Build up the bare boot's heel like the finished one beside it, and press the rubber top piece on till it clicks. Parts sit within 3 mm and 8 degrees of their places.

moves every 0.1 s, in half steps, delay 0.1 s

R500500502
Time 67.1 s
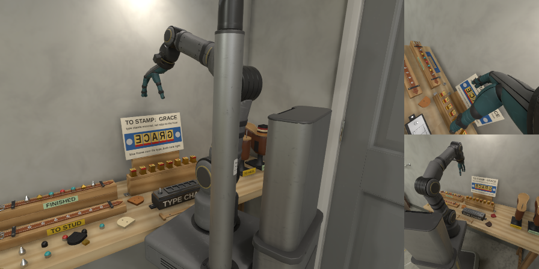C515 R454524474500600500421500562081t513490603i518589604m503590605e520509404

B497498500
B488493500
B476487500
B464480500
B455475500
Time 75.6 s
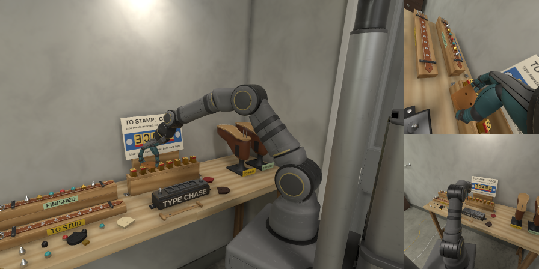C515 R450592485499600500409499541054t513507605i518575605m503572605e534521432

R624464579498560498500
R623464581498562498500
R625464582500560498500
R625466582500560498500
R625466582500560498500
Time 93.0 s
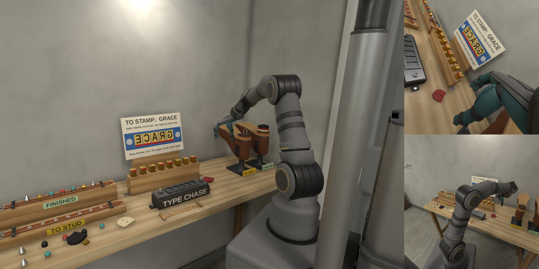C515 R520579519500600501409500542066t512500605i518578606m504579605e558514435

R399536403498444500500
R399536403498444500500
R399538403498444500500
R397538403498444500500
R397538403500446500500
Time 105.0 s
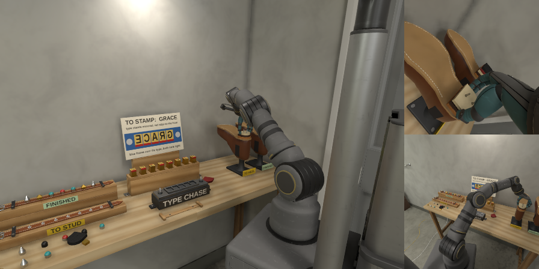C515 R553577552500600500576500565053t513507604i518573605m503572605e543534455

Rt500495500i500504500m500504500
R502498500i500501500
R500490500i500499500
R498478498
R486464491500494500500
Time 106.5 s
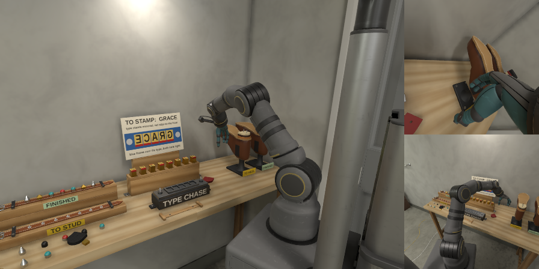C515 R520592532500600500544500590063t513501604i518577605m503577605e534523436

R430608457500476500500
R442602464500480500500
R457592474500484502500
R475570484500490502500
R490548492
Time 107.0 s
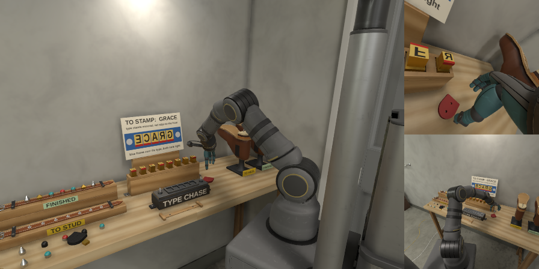C515 R508614525500600500530500596063t513501604i518577605m503577605e526528435

R497526497
hold
hold
hold
R500520502
R502542502
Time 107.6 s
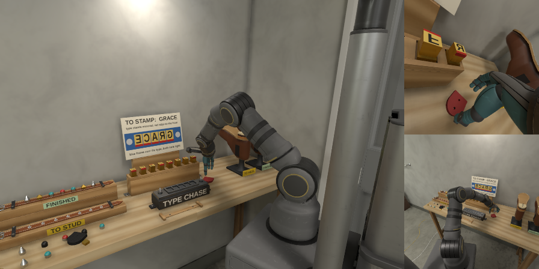C515 R507618524500600500529500596063t513501604i518577605m503577605e525530435

R502552502
R502546500t500503500i500497500m500497500
R500534500t500505500i500495500m500495500
R500522500500498500500t500501500i500499500m501500500
Rt500507500i500496500m500498500
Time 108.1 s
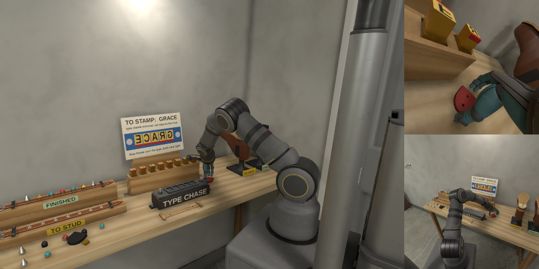C515 R507628524500600500529500596057t513504604i518574605m503574605e521536438

Rt500502500i500498500m500498500
Rt500507500i500495500
Rt500499500i500499500
Rt500499500i500501500
R500500502t500502500i500497500m500497500
R500502502t500509500i500491500m500492500
Rt500508500m500491500
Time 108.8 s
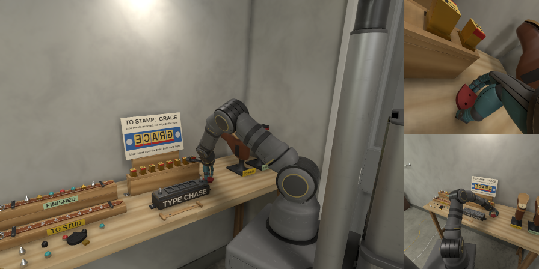C515 R507629525500600500529500596051t513508605i518571605m503571605e521536438

R500502500t500507500i500496500m500498500
Rt501516498i500493499m500497499
Rt501522496i499489498m500496498
Rm500495498
Rt502522496i499486498m500492499
R502500500i500485498m500491499
R502488500t502521496
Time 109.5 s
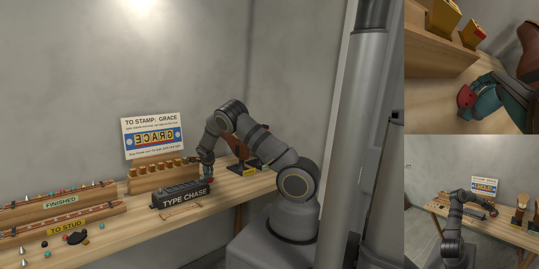C515 R507629525500600500528500596044t513512605i517568605m503569605e521536438

R500472500
R500444500
R502422500
R505400503500498500500
R512390509500494500500
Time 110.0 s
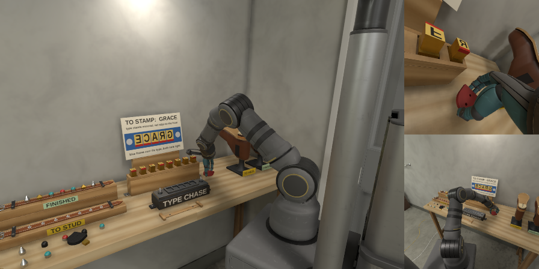C515 R507618525500600500528500596044t513511605i518568605m503568605e524531436

R531386519500484500500
R551390530500474500500
R571392541500464500500
R583394550500456500500
R590394555500452500500
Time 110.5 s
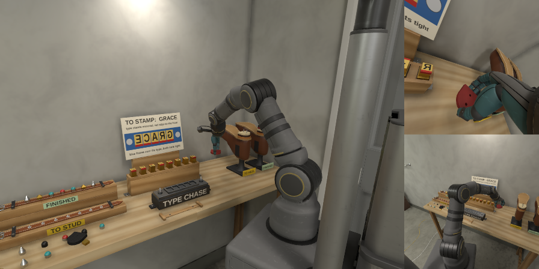C515 R518592530500600500510500599044t513511605i518568605m503568605e539519434

R592394556500450500500
R596402557500448498500
R601412560500446498500
R601432560500446500500
R596452557500448500500
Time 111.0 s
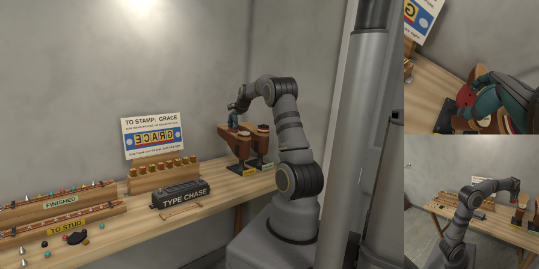C515 R542568545500600500466500594044t513511605i518568605m503568605e560518443

R578474544500458500500
R554488533502470500500
R527494516
R511498507
hold
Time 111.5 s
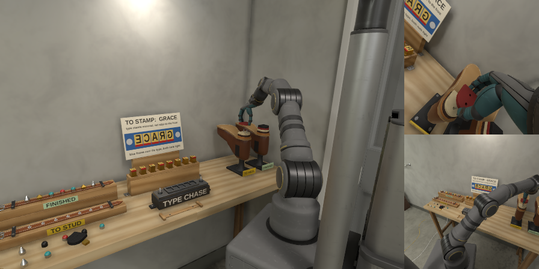C515 R554564551500600500446499584044t513511605i518568605m503568605e568526453

hold
hold
R498510502500498500500
R496518501500496500500
R498526502500496500500
R498526500
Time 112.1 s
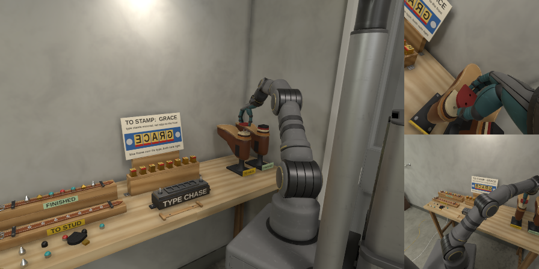C515 R554566552500600500445499584044t513511605i518568605m503568605e568526453

R500522500
R500516500
R500512500
R498510500
R498510500
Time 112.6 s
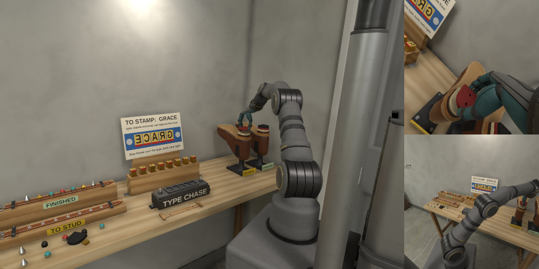C515 R554571552500600500444499583044t513511605i518568605m503568605e568526453

R498510500
hold
hold
hold
R500504500
R500508500
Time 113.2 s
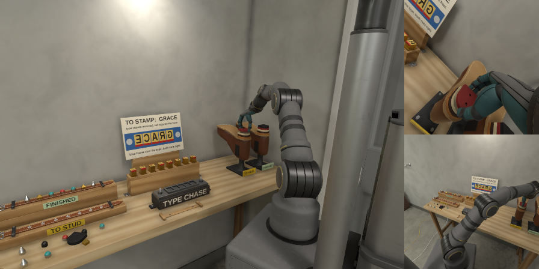C515 R554573552500600501444499583044t513511605i518568605m503568605e568526453

R500508500
R498508500
hold
Rt500516498i499489499m501494499
Rt500506500i500496500m500498500
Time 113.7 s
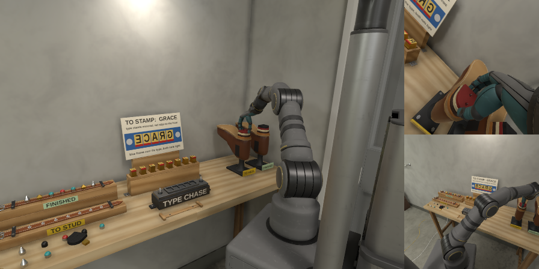C515 R554575551500600500445499583044t513511605i518568605m503568605e568526453

Rt500499500i500501500m500501500
R500498502t500499500
Rt500499500i500502500m500502500
Rt500498500i500502500m500503500
Rt500494500i500506500m500506500
